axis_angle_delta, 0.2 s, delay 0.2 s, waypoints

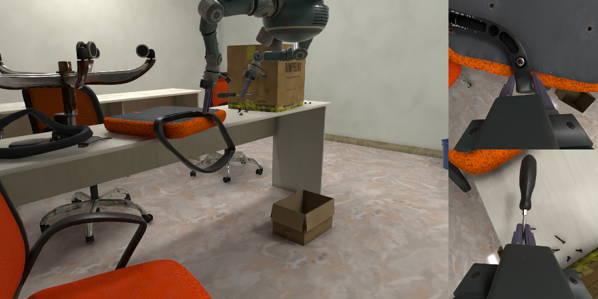R 384 -51 867, 17 38 -91, 91 -41 0, 5. L 192 370 846, 14 13 -98, 63 -78 -1, 37. Camera -1031 1351 1075, 72 -64 -25, -67 -74 -1

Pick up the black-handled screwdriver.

right position: -0.1 -0.1 0.0; rotation: -0.33 -0.94 -0.12 0.4; gripper: 0.0
left position: -0.8 -0.9 -0.1; rotation: -0.39 0.37 -0.84 2.4; gripper: 2.8
